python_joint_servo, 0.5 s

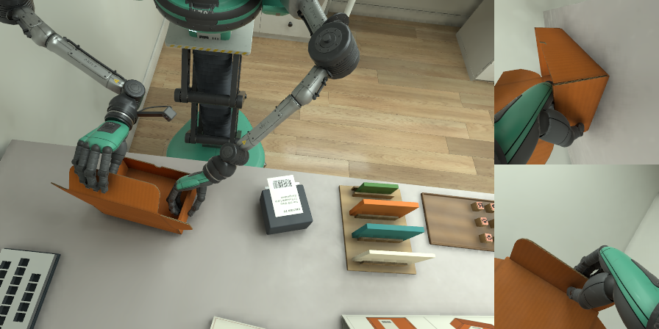R joints 106 40 -120 112 -9 -77 116, 623 -127 1098, 83 -7 -55, 55 -5 83, 9, tips 15 34 125, 21 59 125, 4 59 125, -13 59 122, -27 59 109. L joints 99 27 -129 85 7 2 27, 594 14 883, 72 -10 -68, 21 98 7, 18, tips 12 -35 123, 21 -69 124, 4 -68 124, -13 -67 121, -28 -70 110. Torso joints 297. Base. Camera 841 157 1689, -45 1 -89, -8 99 6
right.servo_j([1.856, 0.705, -2.103, 1.956, -0.163, -1.347, 2.026])
right.gripper.move(0.009)
right.move_thumb(0.015, 0.034, 0.125)
right.move_index(0.021, 0.059, 0.125)
right.move_middle(0.004, 0.059, 0.125)
right.move_ring(-0.013, 0.059, 0.122)
right.move_little(-0.027, 0.059, 0.109)
left.servo_j([1.732, 0.467, -2.252, 1.487, 0.113, 0.028, 0.477])
left.gripper.move(0.018)
left.move_thumb(0.012, -0.035, 0.123)
left.move_index(0.021, -0.069, 0.124)
left.move_middle(0.004, -0.068, 0.124)
left.move_ring(-0.013, -0.067, 0.121)
left.move_little(-0.028, -0.070, 0.110)
torso.move(0.297)
base.move(0.000, 0.000, 0.000)

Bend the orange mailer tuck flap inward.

right.servo_j([1.955, 0.979, -2.105, 2.146, 0.000, -1.126, 2.007])
right.gripper.move(0.040)
right.move_thumb(0.015, 0.019, 0.124)
right.move_index(0.021, 0.074, 0.125)
right.move_middle(0.004, 0.074, 0.125)
right.move_ring(-0.013, 0.075, 0.121)
right.move_little(-0.027, 0.077, 0.109)
left.servo_j([1.917, 0.481, -2.320, 1.601, 0.228, 0.008, 0.600])
left.gripper.move(0.040)
left.move_thumb(0.015, -0.020, 0.124)
left.move_index(0.021, -0.075, 0.125)
left.move_middle(0.004, -0.074, 0.125)
left.move_ring(-0.013, -0.075, 0.121)
left.move_little(-0.028, -0.077, 0.110)
